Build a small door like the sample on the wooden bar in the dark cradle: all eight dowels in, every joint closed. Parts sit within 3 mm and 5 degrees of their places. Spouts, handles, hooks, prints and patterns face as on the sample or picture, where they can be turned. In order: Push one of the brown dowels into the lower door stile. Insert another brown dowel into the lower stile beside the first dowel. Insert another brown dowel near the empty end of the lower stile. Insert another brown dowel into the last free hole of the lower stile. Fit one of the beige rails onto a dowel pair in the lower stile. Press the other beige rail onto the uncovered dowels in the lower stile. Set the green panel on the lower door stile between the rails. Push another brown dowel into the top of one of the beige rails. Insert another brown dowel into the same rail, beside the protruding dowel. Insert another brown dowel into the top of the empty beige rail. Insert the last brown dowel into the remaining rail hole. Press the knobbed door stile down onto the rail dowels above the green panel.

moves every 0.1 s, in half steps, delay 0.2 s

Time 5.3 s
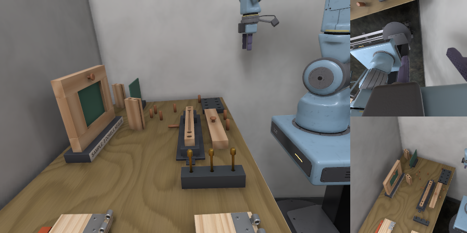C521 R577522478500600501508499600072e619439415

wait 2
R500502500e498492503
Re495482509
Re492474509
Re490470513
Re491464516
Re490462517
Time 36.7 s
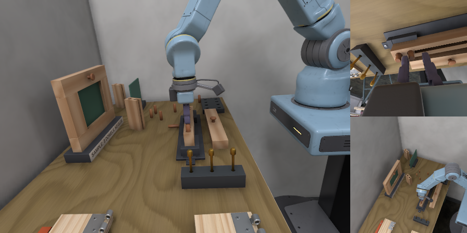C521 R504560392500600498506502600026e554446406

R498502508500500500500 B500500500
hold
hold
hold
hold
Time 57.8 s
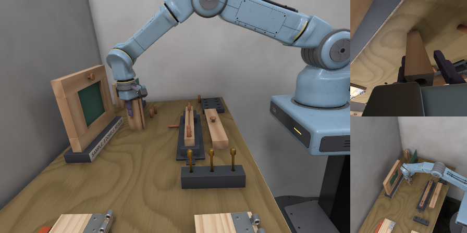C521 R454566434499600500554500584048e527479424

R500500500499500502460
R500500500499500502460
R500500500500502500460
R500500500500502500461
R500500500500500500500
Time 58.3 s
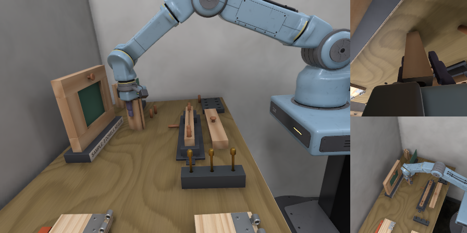C521 R455567434499600500554501584032e527478425

hold
hold
hold
R500490500
R501478498
R509464492500496500500
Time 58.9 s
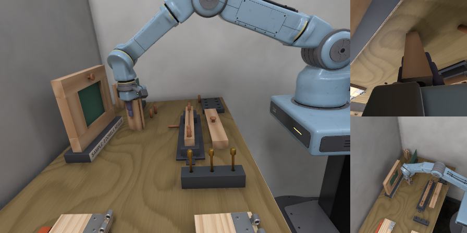C521 R455567434499600500554501584028e527478424

R522456482500488500500
R537456468500470500500
R549462459501452498500
R551472455501442498500
R550476457500436500500
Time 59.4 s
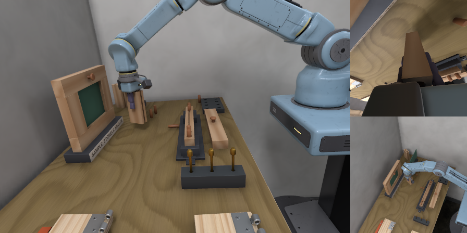C521 R459558430498600500544501590028e532469423

R549480459500434500500
R549482459500434500500
R549484459500434500500
R549484459500436500500
R549486459500436500500
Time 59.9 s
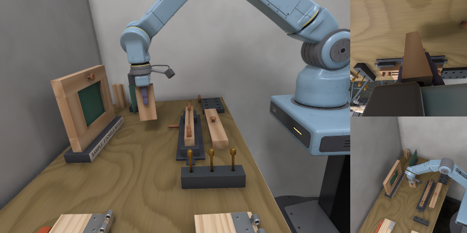C521 R473552418499600500487500599028e542456422

R549488459500436500500
R549488459500434500500
R548486460500436500500
R549488459500436500500
R550488457500436500500
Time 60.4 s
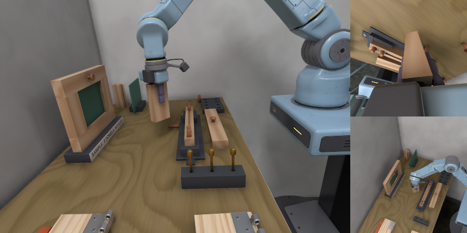C521 R486548407499600500432500573028e550448422

R553488454500436500500
R552490456500440500500
R552494456500454500500
R549498459500470500500
R533500470500486500500
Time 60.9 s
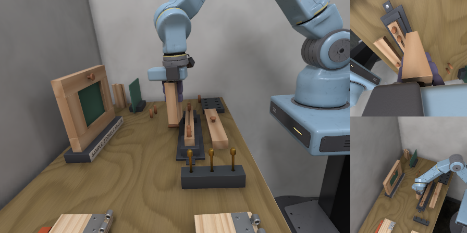C521 R500545395499600500402499522028e557441422

R518504485500494500500
R506504494
hold
hold
hold
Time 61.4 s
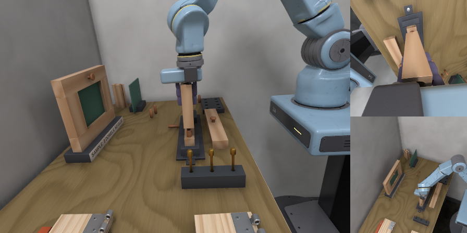C521 R508546389499600500400499506028e560439419

hold
R500508500
R498516499500502500500
R498522499
R500522500
R500522500
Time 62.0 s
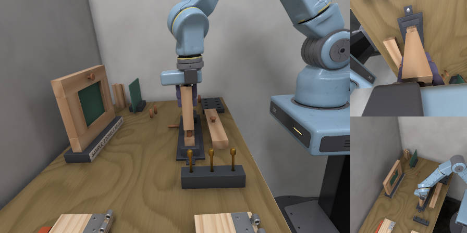C521 R508547389499600500400499507028e559440419

R500528500
R500536500499500497500
R500536500
R502540501
R501538503
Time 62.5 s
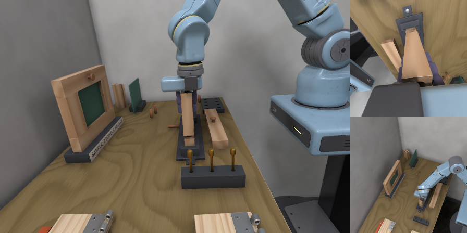C521 R508551388498600501400498507028e557442418

R499530502
hold
hold
R502530501
hold
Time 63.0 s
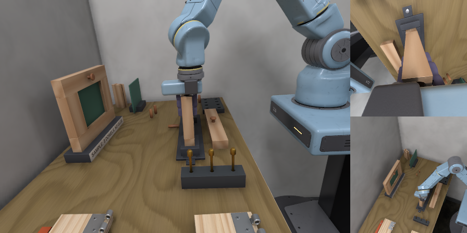C521 R508553389498600500400498507028e555443418

hold
R500522500
R500514500499500497507
R502506501
R502502501501500498515
R502500501
R500498500
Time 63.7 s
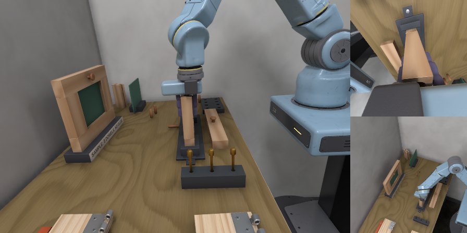C521 R508554389499600500400499507030e555443418

hold
hold
hold
R502490501
R504478500
R509456500
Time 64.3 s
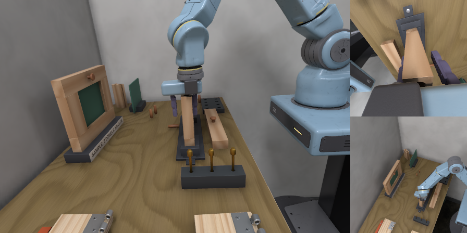C521 R508553389500600500400500507043e555443418

R510436499
R506424501
R499430506500500500505
R484448523
R474470542502498501500
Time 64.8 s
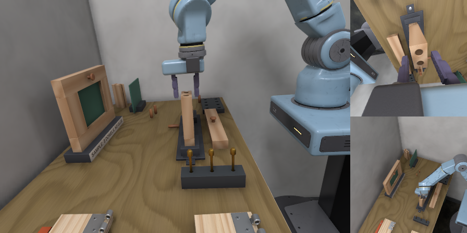C521 R510538389499600500400499507043e564436420

R457488568502492504500
R448496583504488505500
R443500592507484508500
R440504593509478512500
R441506595513474514500
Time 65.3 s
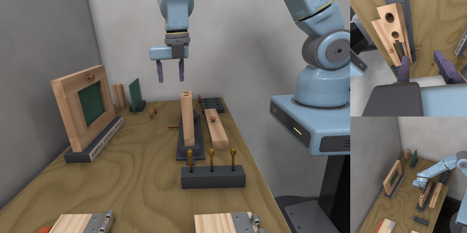C521 R499532405496600503400496501048e566435426

R441508595515474513500
R439508594515472513500
R439510594515472513500
R441510595515474513500
R442510594516474512500
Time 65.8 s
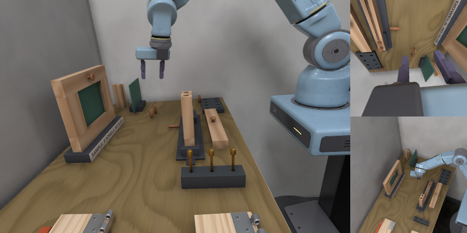C521 R483533431482598512404486475048e561440435

R439512594519474511500
R439512594519474511500
R440510593519474511500
R441510595521474512500
R440512593522474510500
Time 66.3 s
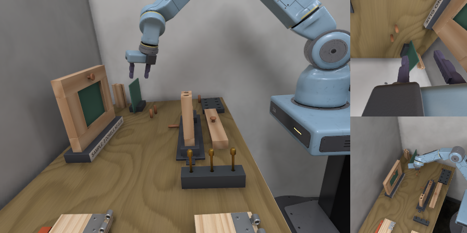C521 R467536456469592522415483450048e554447445

R440512593523476508500
R439514594523476508500
R440514593523476508500
R441512591523478508500
R440512593521480507500
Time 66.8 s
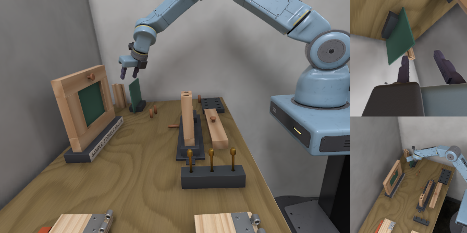C521 R452539480456585531429489430048e546459455

R441514591518484505500
R442516589516488504500
R448516576510492503500
R459514560505496503500
R473512540
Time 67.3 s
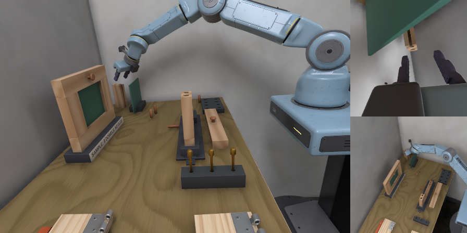C521 R435543507446575538443500418048e538479466

R484510521
R493502508
R497500501500500500500
hold
hold
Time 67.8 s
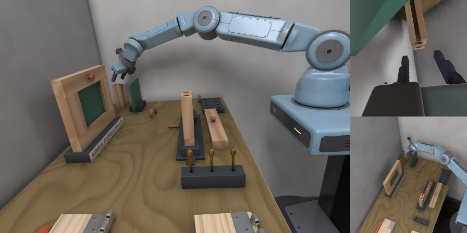C521 R430545514445574538444501417048e534494470

hold
hold
R497510501
R493522501
R486536501500498500500
R481540501
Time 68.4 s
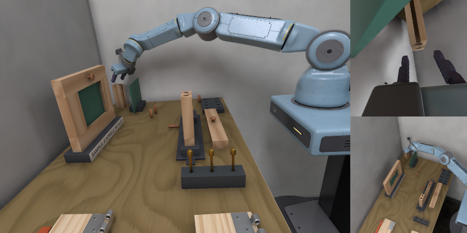C521 R429546514445574538444501417048e534495469

R485534503
R490520501
R496508500
hold
hold
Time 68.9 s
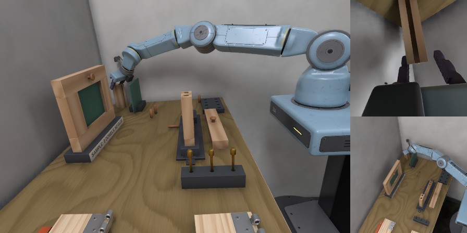C521 R426555514445574538444501417048e530506468

R502500501501500498460
R502500501500500500460
R500500500500500500460
R500498500500500500463
R498500499
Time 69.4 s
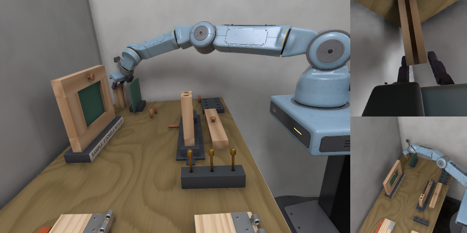C521 R426555514445575538444501417037e530507467

hold
hold
hold
R500488500
R500474500
R502446497
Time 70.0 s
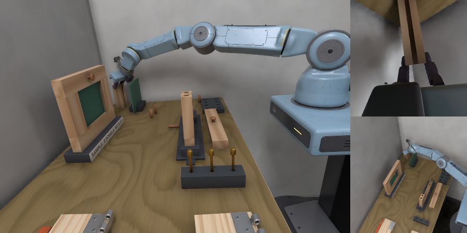C521 R425555514445575538444501417027e530507467

R506424494498502499500
R515406490498506499500
R523398481497510498500
R536398472495516497500
R545404461496520495500
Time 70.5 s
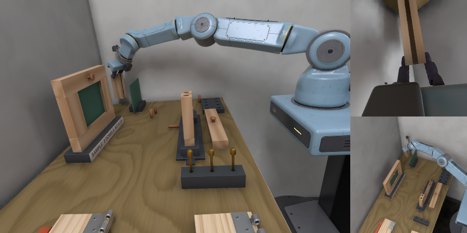C521 R426542514446575538444501417027e531497466

R555414455496522495500e542396475
R563420451496524495500e546398471
R570428446496526495500
R574438439496528495500
R579446434498528496500
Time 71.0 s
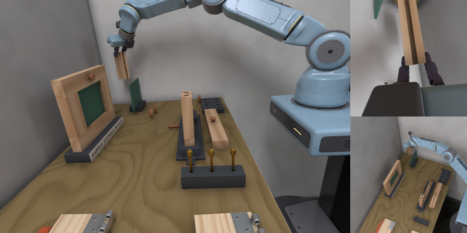C521 R440514503456578544429500430027e541469460

R579454434497526498500
R580460433497526498500
R582464432499526497500
R583468430501526498500
R583474430501526498500
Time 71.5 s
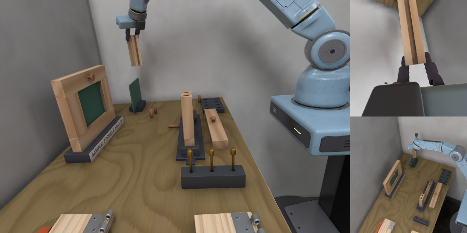C521 R461500486470581551414500449027e556446447

R584482428501526498500
R588488426504528498500
R585500427504526498500
R583514430503526499500
R581534431504526500500
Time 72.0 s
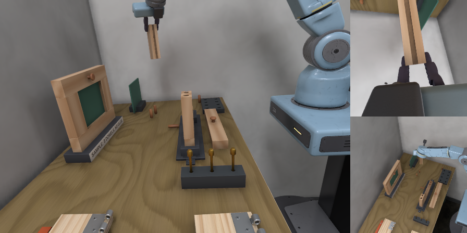C521 R483494469482580557405501470027e572432432

R577552433506526501500
R563572446506524501500
R552588456504522500500e477510492
R537600468504518500500
R526606478504514500500
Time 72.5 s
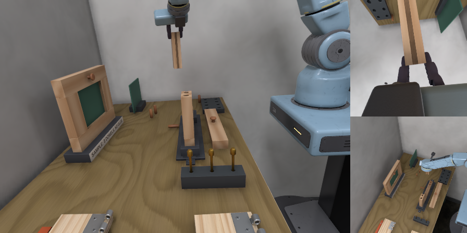C521 R506504450497577564400500495027e580428424

R514594487503508499500
R508580493500504500500
R504552498500502500500
R501528498
R501512498
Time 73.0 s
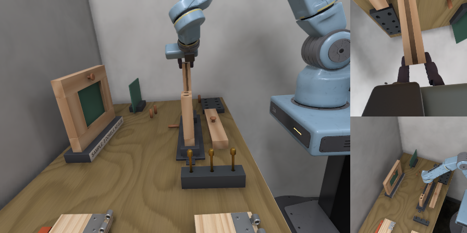C521 R512530445505575566400500507027e567435423

hold
hold
hold
hold
R497506501
R496512500501502503500
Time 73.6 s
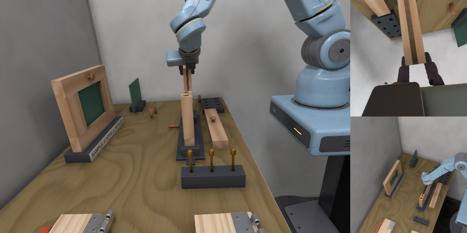C521 R513534444505575566400500507027e565436423

R497518498
R501520498500500500500
R500520500
R497520501
R497526501
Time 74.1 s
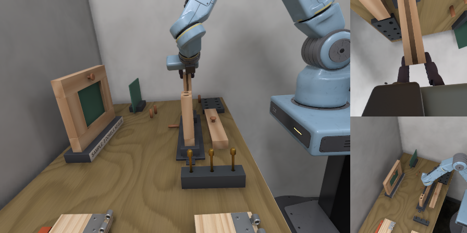C521 R512537444505575566400500508027e562438423

R499524502
hold
R499516502
hold
hold
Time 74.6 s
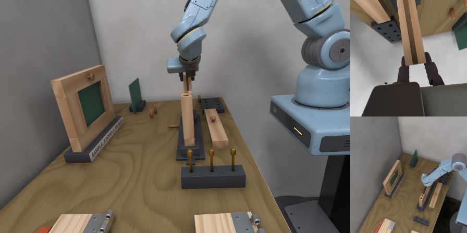C521 R512540444504575566400499508027e560439423

hold
R499506502501500498507
R499502502501500498516
R499500502
R499500502500500500500
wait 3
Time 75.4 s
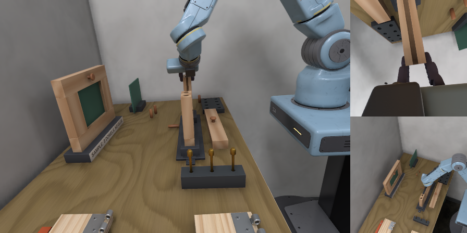C521 R512540444505575566400499508031e560439423

hold
R501492498
R503480499
R504468500498500499500
R503462499496500500500
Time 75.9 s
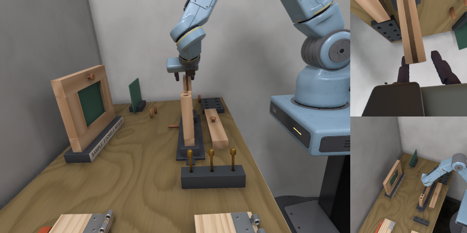C521 R512539444505575566400499508044e561439423

R495470501485500503500
R486486501473500503500
R477500503467500502500
R477508501469500503500
R483514502473500503500
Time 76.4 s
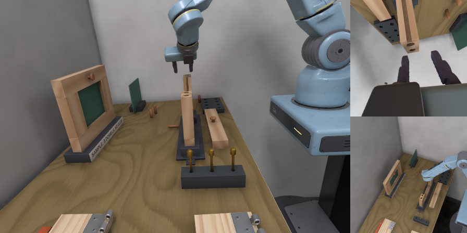C521 R511532444504584555400499507044e568434426

R490520501480500503500
R494522499490500501500
R498522499
R500524500
R502532501
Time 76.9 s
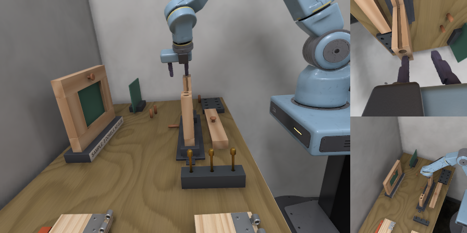C521 R507535444502592539400499507044e567435432

R502534501
R502530501
R502532501
hold
hold
R502520501
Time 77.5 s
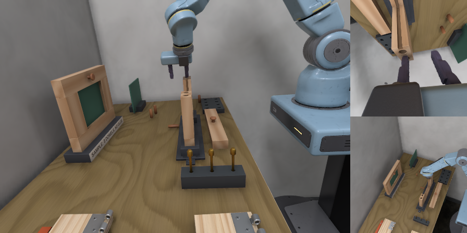C521 R507537444502592540400499507044e566436432

R500508500498500499483
R498492503498500499500
R492478509
R474476526
R454486545502500501500
R437500563503500499500
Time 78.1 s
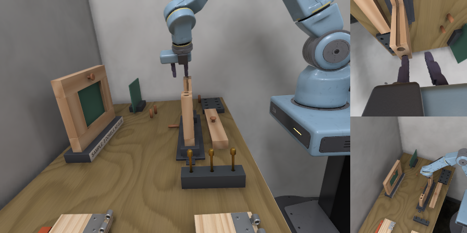C521 R506535445503592539400500507026e567436433

R425504575504500500500e450540539
R422506577504500500500
R420508581504500500500
R423510576504498500500
R423510578506500501500
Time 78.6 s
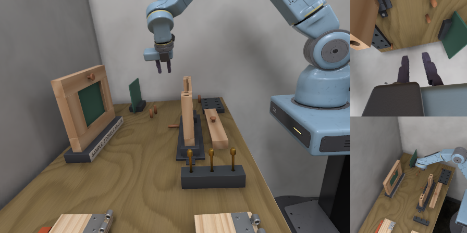C521 R489534462503591541400500508027e557444441

R421512579507500499500
R421514579
R428514570504498500500
R434512568506500501500
R440512558
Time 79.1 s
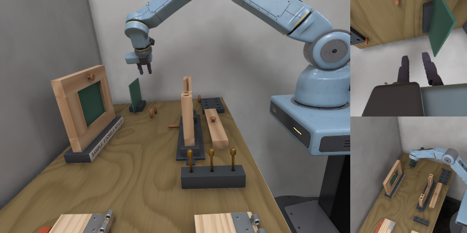C521 R468537483503589545400500507027e541462448

R445514552
R457516543502498501500
R474514526
R487510511
R495504504
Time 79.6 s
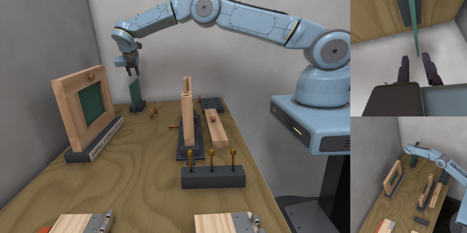C521 R453540498503588548400500507027e529486452

hold
hold
hold
hold
R500506500
R500514500
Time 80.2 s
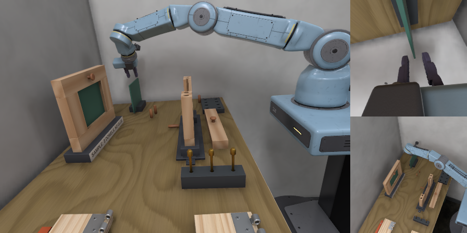C521 R451542500503588548400499506027e528491453

R498530499
R499542497501502498500
R497546498
R493540501
R493526501
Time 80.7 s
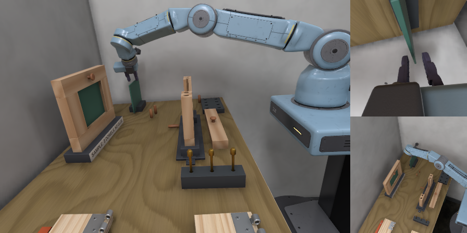C521 R451547500503587549400500507027e527493453

R493514501
hold
R500502500
hold
R500500500500500500474
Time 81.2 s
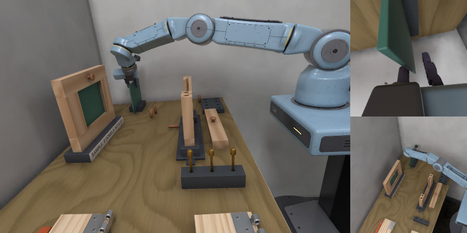C521 R449554500504587549400500507027e525499453

hold
R500500500
hold
hold
hold
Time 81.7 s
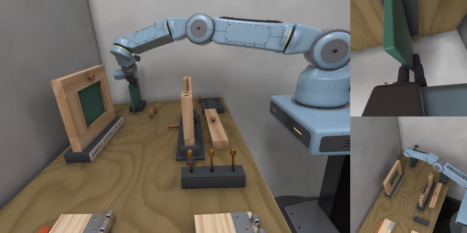C521 R449554500504587549400500507005e525499453

hold
hold
R500490500
R501476498
R503458495
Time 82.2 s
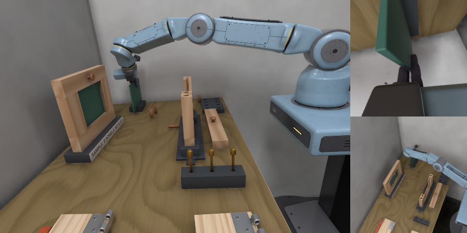C521 R449554500503587549400500507005e525499453

R507446488
R520444470
R528446451
R539446435e540394479
R545448424498500499500
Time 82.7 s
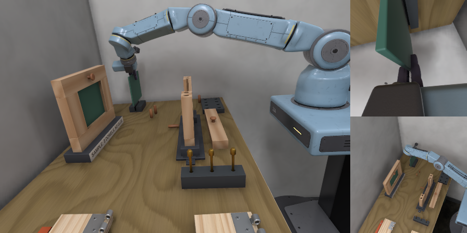C521 R451543497504587549400500507005e527489451

R549450418
R550454416
R551456414
R552456412
R550458411
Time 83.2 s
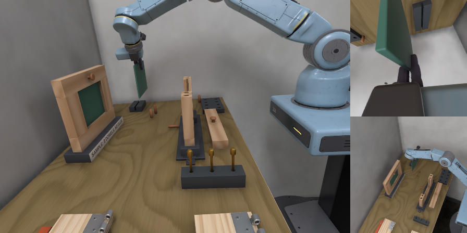C521 R463530477503587548400500507005e539463443

R550460411
R552460412
R551460414
R551460414
R550462411
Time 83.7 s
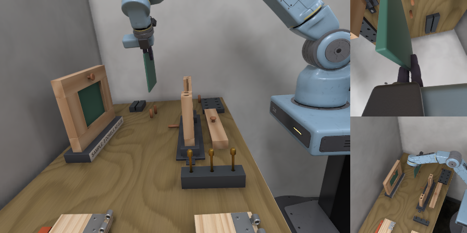C521 R477519453503588548400500507005e552446431

R549464413
R550464411
R547468421
R539478435
R527488453
